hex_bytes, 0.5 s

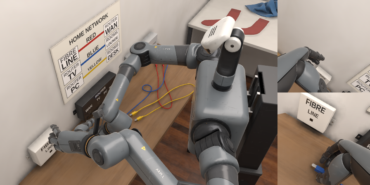R -184 1052 709, -10 98 -18, -87 0 50, 25, tips 17 26 123, 25 68 125, 6 68 124, -13 41 67. L -200 711 562, -12 49 86, 97 -13 21, 96, tips 17 13 122, 29 -106 123, 6 -107 125, -18 -107 121. Base. Camera 1077, 0 71 71, 100 0 0

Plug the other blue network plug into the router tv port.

7E18038648067FA801C887FF82B8028047C98068007D8805800800800800800800800800800000800800800800800800800800800800800800800800800
